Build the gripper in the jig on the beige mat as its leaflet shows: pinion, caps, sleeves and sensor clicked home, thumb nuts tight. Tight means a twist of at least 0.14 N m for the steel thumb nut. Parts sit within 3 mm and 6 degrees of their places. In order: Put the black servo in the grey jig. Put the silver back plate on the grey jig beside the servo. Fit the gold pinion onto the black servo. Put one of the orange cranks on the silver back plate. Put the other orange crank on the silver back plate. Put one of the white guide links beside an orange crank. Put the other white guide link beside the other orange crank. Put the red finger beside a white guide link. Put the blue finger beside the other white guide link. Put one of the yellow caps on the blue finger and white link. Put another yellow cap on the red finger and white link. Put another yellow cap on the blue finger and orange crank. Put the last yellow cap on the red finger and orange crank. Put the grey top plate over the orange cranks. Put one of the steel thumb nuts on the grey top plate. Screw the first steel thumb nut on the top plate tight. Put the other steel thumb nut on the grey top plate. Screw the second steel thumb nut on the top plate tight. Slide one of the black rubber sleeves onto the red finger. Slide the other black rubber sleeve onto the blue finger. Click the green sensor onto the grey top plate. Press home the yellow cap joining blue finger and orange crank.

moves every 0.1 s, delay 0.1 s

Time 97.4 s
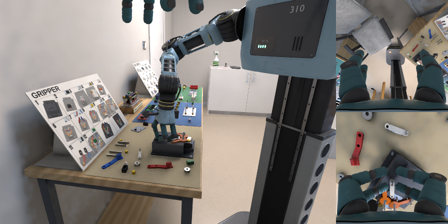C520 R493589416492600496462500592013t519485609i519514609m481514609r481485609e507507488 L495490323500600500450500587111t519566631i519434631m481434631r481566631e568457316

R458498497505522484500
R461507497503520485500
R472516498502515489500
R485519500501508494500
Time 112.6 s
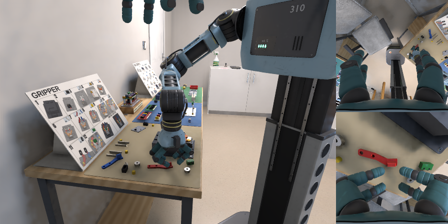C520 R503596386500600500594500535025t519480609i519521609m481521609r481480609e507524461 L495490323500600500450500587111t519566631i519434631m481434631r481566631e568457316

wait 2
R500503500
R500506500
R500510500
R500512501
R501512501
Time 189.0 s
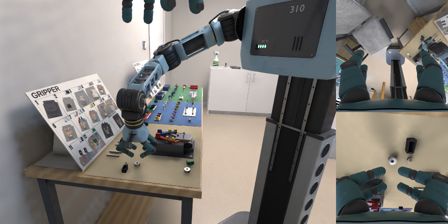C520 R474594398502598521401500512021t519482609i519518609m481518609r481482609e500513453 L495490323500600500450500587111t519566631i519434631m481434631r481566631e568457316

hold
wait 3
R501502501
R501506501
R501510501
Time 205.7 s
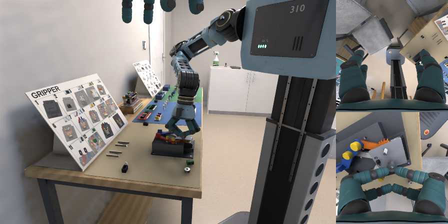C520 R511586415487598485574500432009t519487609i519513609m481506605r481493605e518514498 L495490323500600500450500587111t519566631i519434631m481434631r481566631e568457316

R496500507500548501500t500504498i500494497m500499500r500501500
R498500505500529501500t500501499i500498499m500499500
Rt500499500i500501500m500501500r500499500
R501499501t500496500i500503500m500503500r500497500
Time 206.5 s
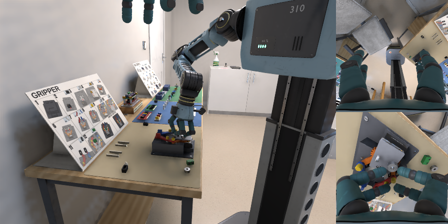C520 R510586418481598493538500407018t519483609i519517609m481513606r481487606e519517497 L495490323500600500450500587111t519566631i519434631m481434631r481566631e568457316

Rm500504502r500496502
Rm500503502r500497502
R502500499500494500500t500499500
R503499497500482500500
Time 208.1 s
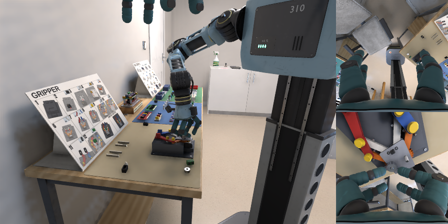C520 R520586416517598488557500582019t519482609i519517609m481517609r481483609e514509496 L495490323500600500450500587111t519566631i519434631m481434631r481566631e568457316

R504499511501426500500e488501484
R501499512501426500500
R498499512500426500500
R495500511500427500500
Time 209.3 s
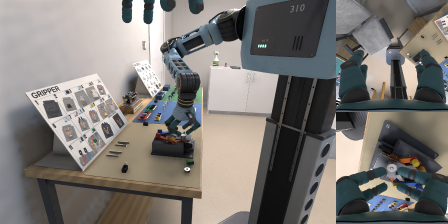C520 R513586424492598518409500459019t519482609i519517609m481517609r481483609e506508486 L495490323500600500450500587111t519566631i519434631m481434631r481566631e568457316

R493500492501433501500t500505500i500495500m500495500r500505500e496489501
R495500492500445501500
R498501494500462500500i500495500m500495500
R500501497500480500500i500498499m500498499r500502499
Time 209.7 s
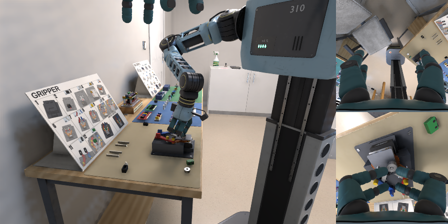C520 R510586421481598508462500408011t519486609i519514609m481513609r481487609e505505487 L495490323500600500450500587111t519566631i519434631m481434631r481566631e568457316

Rt500505497i500492495m500492495r500508495
Rt500509494i500487491m500488491r500513491
R502500501500506500500i500487490
R502500503500518500500i500486490m500493495r500507495
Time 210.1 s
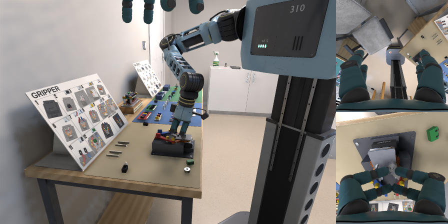C520 R510586421481598506471500404009t519487609i519513609m481506604r481495604e505504487 L495490323500600500450500587111t519566631i519434631m481434631r481566631e568457316

R504500505500535500500t500508495i500487492m500495498r500504498
R506500507500553500500i500488492m500496498
R509500508500565500500t500507496i500489493r500503499
R511501508500572500500i500490494m500497499r500502499
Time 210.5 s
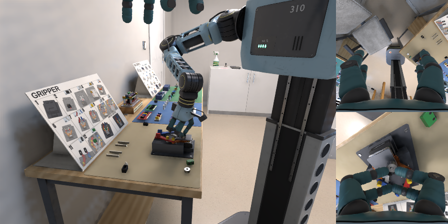C520 R511586423486598514427500431009t519487609i519513609m481506605r481494605e505506486 L495490323500600500450500587111t519566631i519434631m481434631r481566631e568457316

R512501506500573500500t500506496i500491494m500498499
R513501503500574500500t500506497r500501499
R513501500500574500500t500505497i500492495m500499499
R513501498501574500500r500501499
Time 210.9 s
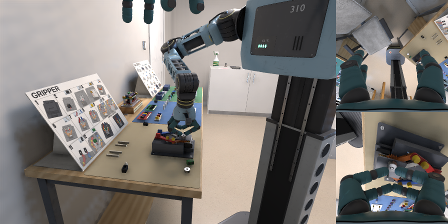C520 R516586425502598519401500511009t519487609i519513609m481506606r481493606e507509487 L495490323500600500450500587111t519566631i519434631m481434631r481566631e568457316

R512501495501573500500
R511501493500573500500e505500508
R509501491500574500500i500493496r500501500
R507501490500574500500
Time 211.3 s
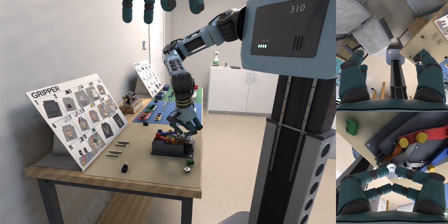C520 R520587422516598511443500582009t519487609i519513609m481506606r481493606e509510489 L495490323500600500450500587111t519566631i519434631m481434631r481566631e568457316

R504501489500574499500
R501501488499574499500
R498501488499574500500
R496501489500574500500
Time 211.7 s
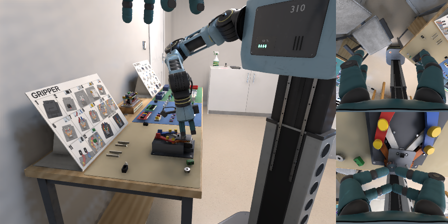C520 R520587418519598495526500597009t519487609i519513609m481506606r481493606e512510494 L495490323500600500450500587111t519566631i519434631m481434631r481566631e568457316

R494501490500574500500
R492501492499574500500
R490501494499574500500
R489501497499573500500
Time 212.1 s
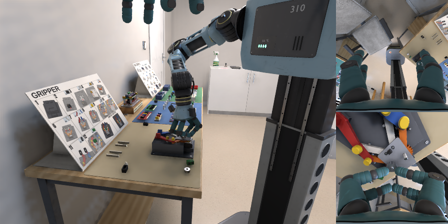C520 R517587414508598482590500543009t519487609i519513609m481506606r481493606e515510497 L495490323500600500450500587111t519566631i519434631m481434631r481566631e568457316

R489501500499573500500e506504504
R489501502499574500500e505507501
R489501505499574500500e505510499
R490501507499574500500e506514496
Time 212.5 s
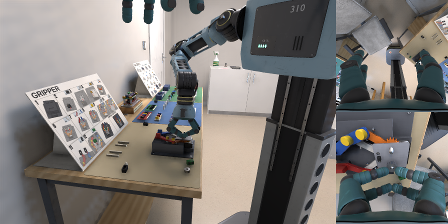C520 R513587414492598482591500459009t519487609i519513609m481506606r481493606e517512498 L495490323500600500450500587111t519566631i519434631m481434631r481566631e568457316

R492501508499567501500e506516495
R495501508500556501500e505515494
R497501506500539501500t500502499i500496498m500499500r500500499
R499500503t500499500i500499500m500501500r500501500
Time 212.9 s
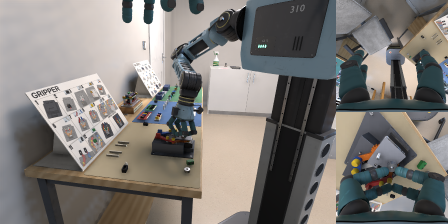C520 R510587417482598491544500410009t519487609i519513609m481506606r481493606e519517497 L495490323500600500450500587111t519566631i519434631m481434631r481566631e568457316

R500500501500508501500t500498500i500502500m500502500r500498500
Rt500495500i500505500m500504500r500496500
Rt500495500m500504500r500495500
R501499500500500500500t500498500m500506500r500494500
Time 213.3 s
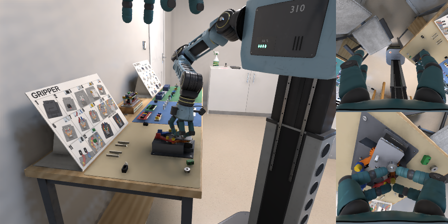C520 R510587417481598492538500407015t519484609i519515609m481509606r481491606e519517496 L495490323500600500450500587111t519566631i519434631m481434631r481566631e568457316

Ri500501500m500506501r500494501
Rm500505502r500495502
Rm500504502
R502499499500493500500r500498502
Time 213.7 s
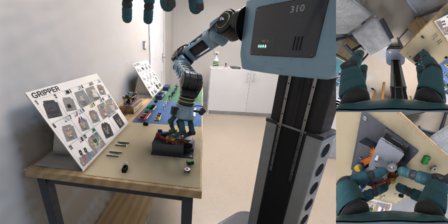C520 R510587417481598492538500407018t519483609i519517609m481515608r481484608e519517496 L495490323500600500450500587111t519566631i519434631m481434631r481566631e568457316

R503499498500482500500
R505499495500465500500m500501501
R507499493500448500500
R509499493500435501500
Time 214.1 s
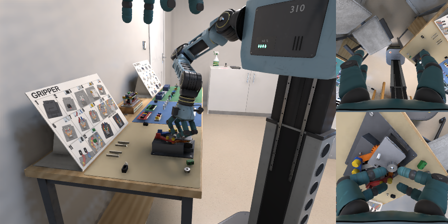C520 R511586416485598487566500425018t519483609i519517609m481517609r481483609e518515498 L495490323500600500450500587111t519566631i519434631m481434631r481566631e568457316

R511499494500429500500
R512499496500427500500
R514499498500426500500
R514499501500426500500e491491496
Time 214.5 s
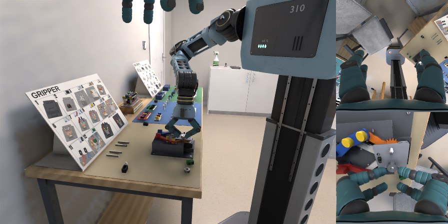C520 R515586414500598480600500500018t519483609i519517609m481517609r481483609e516511498 L495490323500600500450500587111t519566631i519434631m481434631r481566631e568457316

R513499504500426500500
R511499506500427500500
R510499508500427500500
R508500510500427500500
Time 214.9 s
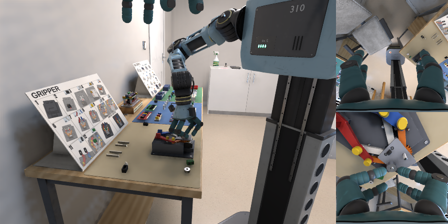C520 R519586416514598485573500568018t519483609i519517609m481517609r481483609e514509497 L495490323500600500450500587111t519566631i519434631m481434631r481566631e568457316

R506500511500426500500
R504500512501426500500
R501499512501426500500
R498499511501426500500
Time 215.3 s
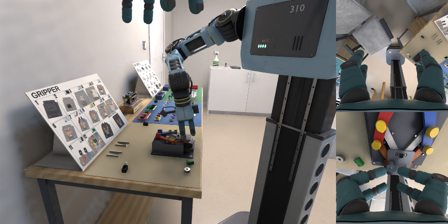C520 R521586420520598501495500600018t519483609i519517609m481517609r481483609e511510493 L495490323500600500450500587111t519566631i519434631m481434631r481566631e568457316

R495499511501427500500e489499485
R493499509500427500500
R491499507500427500500
R490499505500426500500
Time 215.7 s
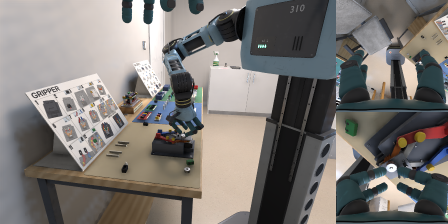C520 R518586424512598516421500561018t519483609i519517609m481517609r481483609e508510489 L495490323500600500450500587111t519566631i519434631m481434631r481566631e568457316

R489500503501426501500
R489500500501427501500
R489499497501427500500
R490499495501427500500
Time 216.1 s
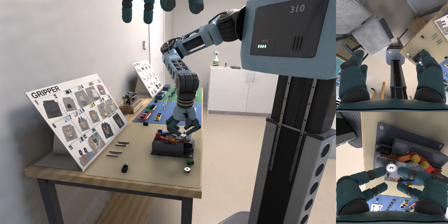C520 R514586425495598520402500479018t519483609i519517609m481517609r481483609e506509486 L495490323500600500450500587111t519566631i519434631m481434631r481566631e568457316

R492499493501427500500
R494500492500433500500t500505500i500495500m500495500r500505500
R496500492500445500500
R498501494500462500500t500505500i500495500m500495500r500505500
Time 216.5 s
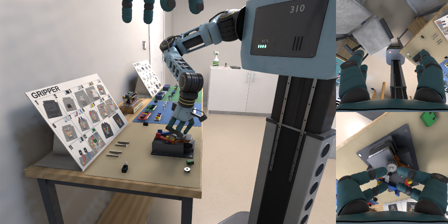C520 R510586422483598510450500414014t519485609i519515609m481515609r481485609e505506486 L495490323500600500450500587111t519566631i519434631m481434631r481566631e568457316

R499501497500479501500t500501499i500497498m500497498r500503498
Rt500505497i500492495m500492495r500507495
R501501500t500507495i500489493m500490493r500510493
R502500501500507500500i500489492m500491494r500509494
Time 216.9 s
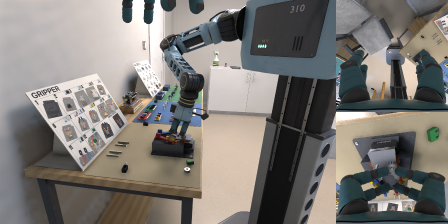C520 R510587421480598505474500404009t519488608i519513609m481507606r481493605e505505487 L495490323500600500450500587111t519566631i519434631m481434631r481566631e568457316

R503501503500519500500m500495497r500505497
R504501506500536500500i500490493m500498498r500503498e498504494
R506501508500553500500t500506496i500491494m500498499r500502499
R509501508500565500500m500499499r500501499
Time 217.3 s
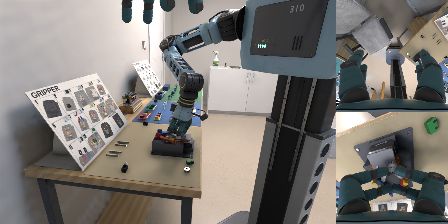C520 R511587423483598511443500418009t519488608i519513609m481506605r481494605e505506486 L495490323500600500450500587111t519566631i519434631m481434631r481566631e568457316

R511501507500572500500t500505497i500492495
R513501505500574500500m500499499r500501499
R513501503500575500500
R514501501500575500500
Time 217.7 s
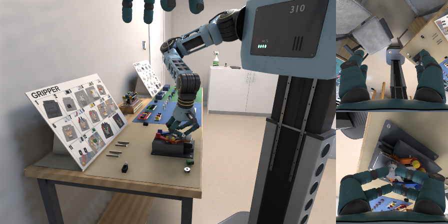C520 R514587425497598520401500487009t519488608i519513609m481507605r481494605e506509486 L495490323500600500450500587111t519566631i519434631m481434631r481566631e568457316

R513501498500575500500
R512501495500574500500
R511501493500574500500
R509501491500574499500
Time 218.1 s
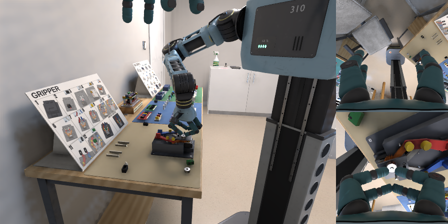C520 R519587423513598514426500567009t519488608i519513609m481507605r481494605e509511488 L495490323500600500450500587111t519566631i519434631m481434631r481566631e568457316

R507501490500575499500e507498511
R504501489500575499500
R502501488500575500500
R499501488500575500500
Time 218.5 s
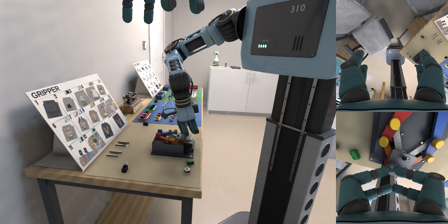C520 R521587419520598499503500600009t519487608i519513608m481507605r481494605e511510493 L495490323500600500450500587111t519566631i519434631m481434631r481566631e568457316

R496501489500575499500
R494501491499574499500
R492501492499574499500
R490501495499574500500
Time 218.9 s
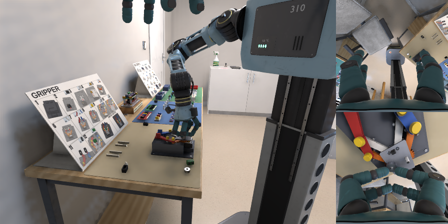C520 R519587415512598484578500563009t519487609i519512608m481507605r481494605e514510497 L495490323500600500450500587111t519566631i519434631m481434631r481566631e568457316

R489501497499575500500
R489501500499575500500e506505503
R489501502499575500500
R489501505499575500500
